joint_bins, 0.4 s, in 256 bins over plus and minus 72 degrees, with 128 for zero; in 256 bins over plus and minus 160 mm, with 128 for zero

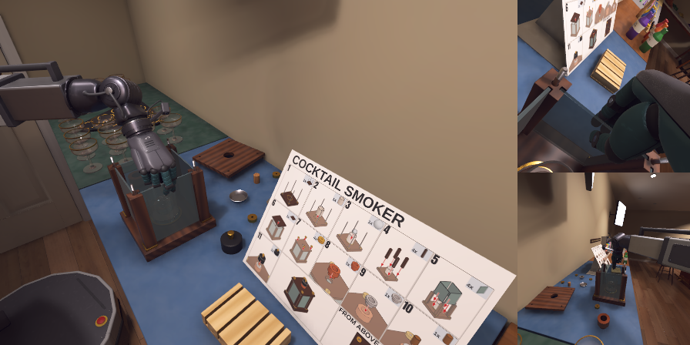R joints 56 93 125 -27 -69 50, 379 -609 1035, 0 2 -100, -20 -98 -2, 2, tips 15 38 122, 23 55 121, 6 54 123, -8 29 64, -17 31 55. Torso joints 706. Base. Camera 71 -1134 1457, 64 52 -56, 61 -79 -2

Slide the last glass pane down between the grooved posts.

128 128 128 128 128 128 22 128 124 127 128 132 129 128 133 128 129 128 129 128 128 129 128 128 128 128
